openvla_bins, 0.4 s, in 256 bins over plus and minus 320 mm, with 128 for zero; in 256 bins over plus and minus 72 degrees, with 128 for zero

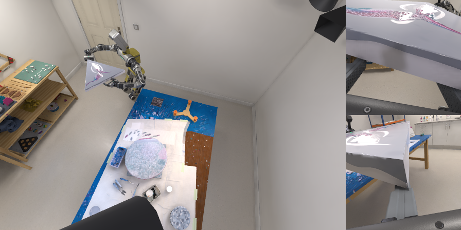R -1068 -659 1988, 30 88 -37, -93 19 -31, 0. L -772 -404 1849, -83 -34 44, 55 -64 55, 110. Base. Camera 2489, 7 -55 -83

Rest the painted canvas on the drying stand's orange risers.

128 128 128 128 128 128 1 128 128 128 128 128 128 255 124 128 123
